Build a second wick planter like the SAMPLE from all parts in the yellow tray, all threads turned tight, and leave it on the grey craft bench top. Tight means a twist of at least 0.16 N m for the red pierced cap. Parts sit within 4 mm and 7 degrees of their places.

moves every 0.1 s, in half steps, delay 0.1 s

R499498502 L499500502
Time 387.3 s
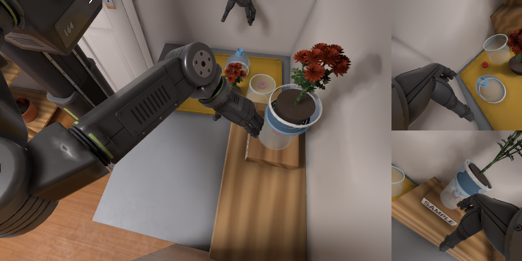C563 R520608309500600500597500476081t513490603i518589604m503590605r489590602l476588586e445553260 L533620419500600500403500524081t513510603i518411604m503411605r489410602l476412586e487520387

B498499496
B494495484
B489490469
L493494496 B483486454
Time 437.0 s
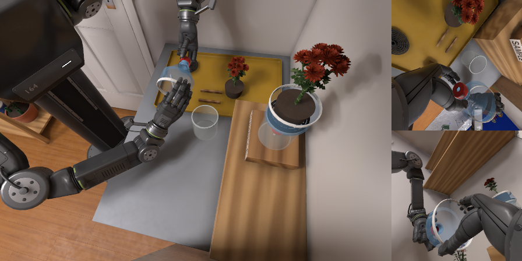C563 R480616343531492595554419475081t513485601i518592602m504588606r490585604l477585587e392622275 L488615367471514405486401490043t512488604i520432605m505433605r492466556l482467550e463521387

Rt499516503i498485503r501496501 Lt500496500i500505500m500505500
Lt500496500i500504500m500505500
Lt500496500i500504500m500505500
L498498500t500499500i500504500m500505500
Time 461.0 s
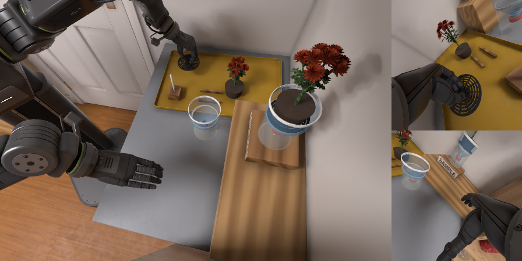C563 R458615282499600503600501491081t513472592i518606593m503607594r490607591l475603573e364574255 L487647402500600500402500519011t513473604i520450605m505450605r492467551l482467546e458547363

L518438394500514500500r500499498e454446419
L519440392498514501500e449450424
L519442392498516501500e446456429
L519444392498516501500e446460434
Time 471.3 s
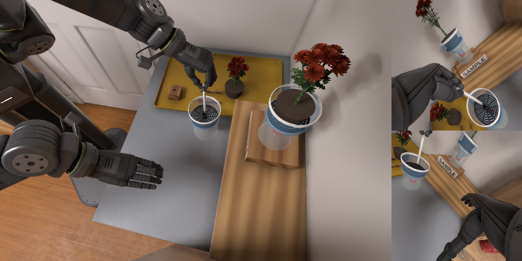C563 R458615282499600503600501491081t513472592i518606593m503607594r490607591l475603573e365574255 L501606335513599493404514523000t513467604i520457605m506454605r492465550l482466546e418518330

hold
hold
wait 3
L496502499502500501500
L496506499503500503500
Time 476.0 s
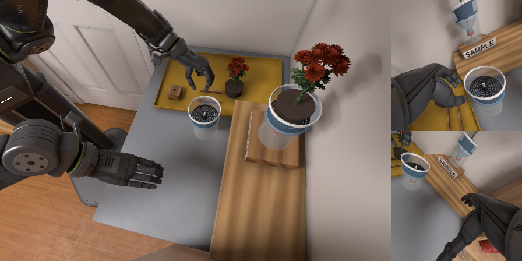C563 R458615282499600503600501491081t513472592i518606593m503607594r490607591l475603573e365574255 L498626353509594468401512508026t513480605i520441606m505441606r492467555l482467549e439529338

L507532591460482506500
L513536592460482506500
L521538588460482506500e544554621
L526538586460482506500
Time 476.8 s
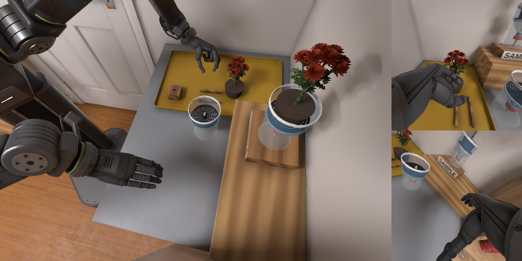C563 R458615282499600503600501491081t513472592i518606593m503607594r490607591l475603573e364574255 L507639382512569428401499483026t513480605i520441606m505441606r492466555l482467550e456546379

L560542557462480506500
L566540547460480506500
L567538536462480506500
L557530522470484504500
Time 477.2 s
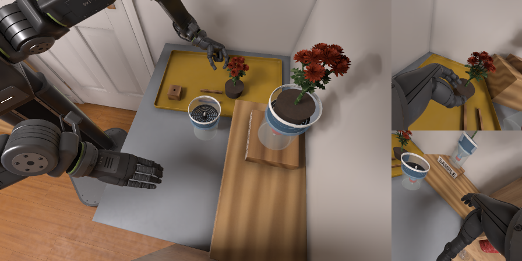C563 R458615282499600503600501491081t513472592i518606593m503607594r490607591l475603573e364574255 L518647391517550415404490474026t513480605i520441606m505441606r492466555l482467550e457561393

L542522510478486502500
L523510500
hold
hold
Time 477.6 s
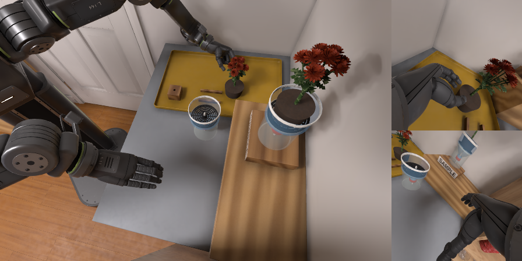C563 R458615282499600503600501491081t513472592i518606593m503607594r490607591l475603573e364574255 L526651393522539411406484469026t513480605i520441606m505441606r492466555l482467550e456573401

hold
L498496501500500500500
hold
hold
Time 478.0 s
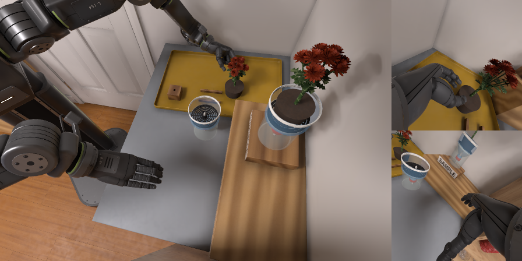C563 R458615282499600503600501491081t513472592i518606593m503607594r490607591l475603573e364574255 L526650393523539411406484469026t513480605i520441606m505441606r492466555l482467550e456573401

L503498487
L508498475498500499500
L511498464
L512498460
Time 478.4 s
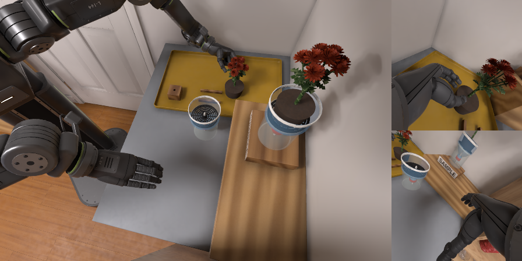C563 R458615282499600503600501491081t513472592i518606593m503607594r490607591l475603573e364574255 L527651390523539411406484469026t513480605i520441606m505441606r492466555l482467550e456573401

L512498458
L511498456
L509498456
L507496457t500497500i500504500m500503500e497500505
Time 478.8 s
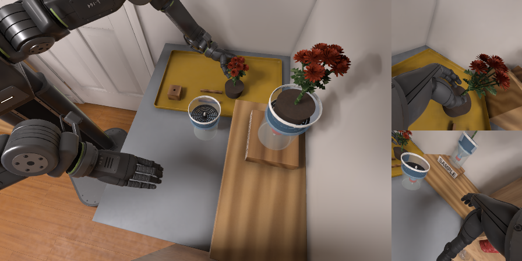C563 R458615282499600503600501491081t513472592i518606593m503607594r490607591l475603573e364574255 L530651383523538410406484469026t513480605i520441606m505441606r492466555l482467550e456573400

L505496464t500495500i500506500m500506500
L503496472t500495500i500506500
Lt500495500i500506500m500506500
Lt500496500i500506500m500506500
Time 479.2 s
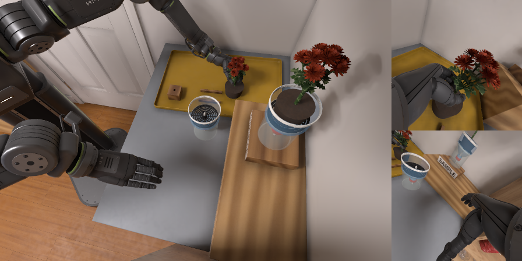C563 R458615282499600503600501491081t513472592i518606593m503607594r490607591l475603573e364574255 L531651377523538410406484469016t513475605i520447606m505446606r492466555l482467550e456573401

Lt500495500i500506500m500506500
Lt500495500i500507500m500506500
Lt500495500i500506500m500506500
Lt500495500m500506499
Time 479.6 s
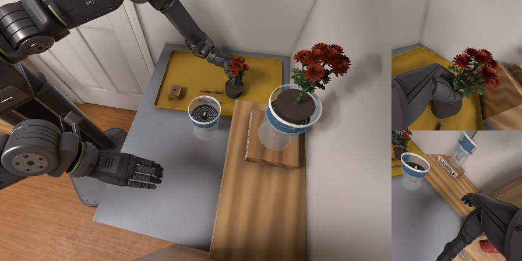C563 R458615282499600503600501491081t513472592i518606593m503607594r490607591l475603573e364574255 L531651376523538411406484469003t513469605i520455606m505454606r492466555l482467550e456573401

Lt500495500
Lt500497499i499504499m500501499
Lt501493497i499505498m500502498r500500498l500500499
Ll500500498
Lt501493497i499505498m500503499r500500497
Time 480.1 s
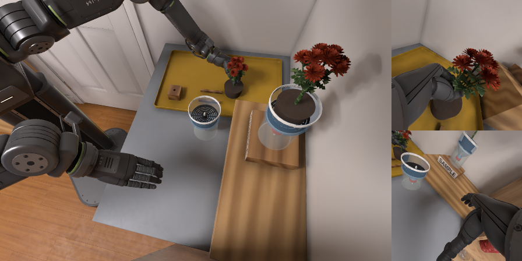C563 R458615282499600503600501491081t513472592i518606593m503607594r490607591l475603573e364574255 L531651376523538411406484469000t512467605i520458605m505458605r492466555l482467549e456573401

L496496499t501493498l501500498
L494494500
Lr500499498l500500498
L496496501
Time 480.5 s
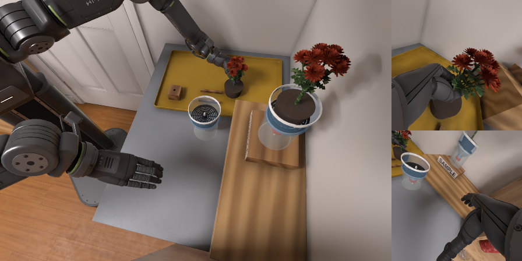C563 R458615282499600503600501491081t513472592i518606593m503607594r490607591l475603573e364574255 L531651376523538410406484469000t512467604i521459605m505459605r492466552l482467547e456572401

hold
hold
hold
L496478499
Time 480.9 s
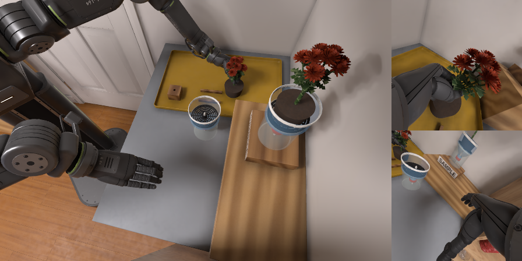C563 R458615282499600503600501491081t513472592i518606593m503607594r490607591l475603573e364574255 L531651376523538410406484469000t512466604i521459605m505459605r492465550l482467546e456572400

L496454499500502500500
L494418493500504500500
L488392485500506500500
L480378472500506500500
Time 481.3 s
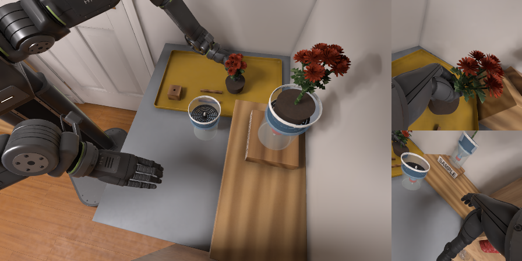C563 R458615282499600503600501491081t513472592i518606593m503607594r490607591l475603573e364574255 L531644376522538410406484470000t512466604i521459605m505459605r492465550l482467545e457566397

L471378460500506500500
L463386444498506501500t503494498r500500499l500499499e478400431
L453398432498508499500e473408428
L443414418498508499500e469418428
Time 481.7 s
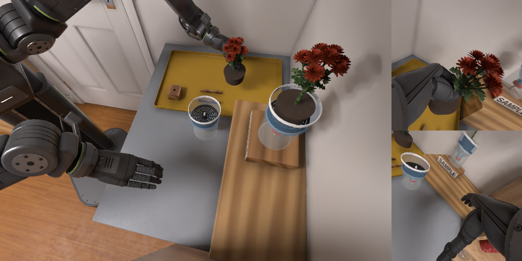C563 R458615282499600503600501491081t513472592i518606593m503607594r490607591l475603573e364574255 L527624370519539410405484473000t512466604i521459605m505459605r492465550l482467545e454546385

L437430409500510500500e468428415
L429446403500510500500e464438418
L424458398500510500500e463446429
L420472397498508501500e463454444
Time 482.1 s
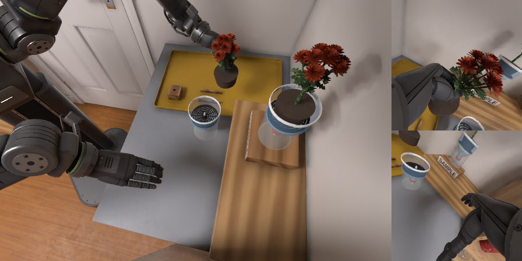C563 R458615282499600503600501491081t513472592i518606593m503607594r490607591l475603573e364574255 L517611355516539409404485477000t513466604i521459605m505459605r492465549l482466545e448532371

L421484401500508500500e467464451
L434502420500508500500
L452512444
L472514470
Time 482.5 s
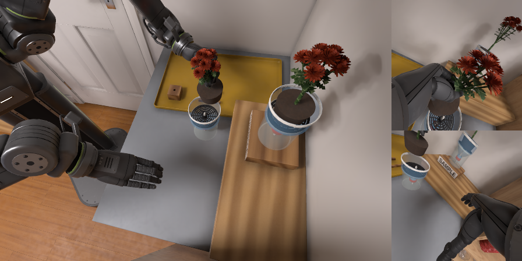C563 R458615282499600503600501491081t513472592i518606593m503607594r490607591l475603573e364574255 L504608337513538409403485480000t513466604i521459605m505459605r492465549l482466545e442525362

hold
L493500498
L496496499500502500500
hold
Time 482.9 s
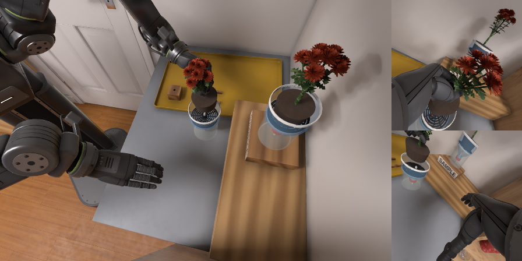C563 R458615282499600503600501491081t513472592i518606593m503607594r490607591l475603573e364574255 L501610334511538408403485482000t513466604i521459605m505459605r492465549l482466545e442525360

hold
L496510493
L496524486
L496536486
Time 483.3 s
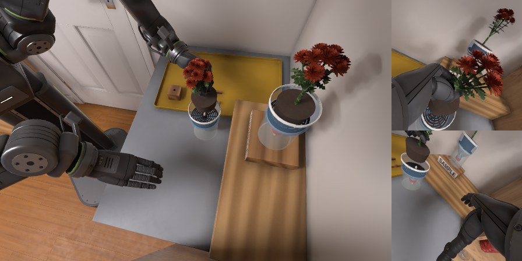C563 R458615282499600503600501491081t513472592i518606593m503607594r490607591l475603573e364574255 L501610333510538408403485483000t513466604i521459605m505459605r492465549l482466545e442525360

L496540493
L496542499
L497540503
L499532502e524530512
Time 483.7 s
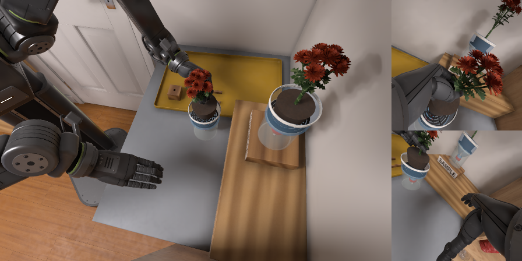C563 R458615282499600503600501491081t513472592i518606593m503607594r490607591l475603573e364574255 L500617331510538408403485483000t513466604i521459605m505459605r492465549l482466545e447531359

L501526504e520526511
L503518505500500494500
L506512507502500485500
L505508505503500479500e519526510
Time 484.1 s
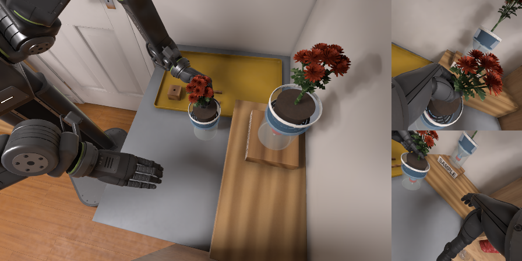C563 R458615282499600503600501491081t513472592i518606593m503607594r490607591l475603573e364574255 L501623332511538408403485483000t513466604i521459605m505459605r492465549l482466545e451535360

L501508504503500479500e517524518
L497506503500500485500
L496502501t500494498
hold
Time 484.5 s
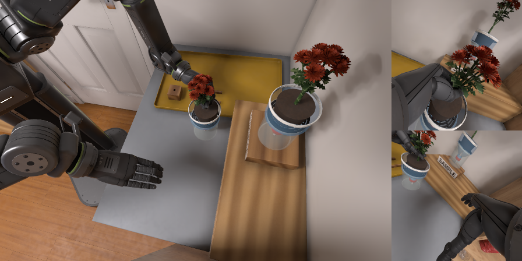C563 R458615282499600503600501491081t513472592i518606593m503607594r490607591l475603573e364574255 L502625332515538409402497483000t513466604i521460605m505459605r492465549l482466545e454539363

hold
hold
Lt501496499i499503499
Lt500499500i500501500m500501500
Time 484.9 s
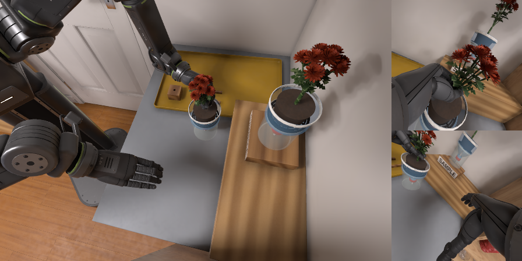C563 R458615282499600503600501491081t513472592i518606593m503607594r490607591l475603573e364574255 L502625332515537409402498483000t513466604i521460605m505459605r492465549l482466545e454539363

Lt500501500i500499500m500499500
Lt500501500i500498500m500498500
Lt500501500i501496501m500497500
Lt500502500i501496500m500497500
Lt500505499i502491499m500493500r500500501l500500501
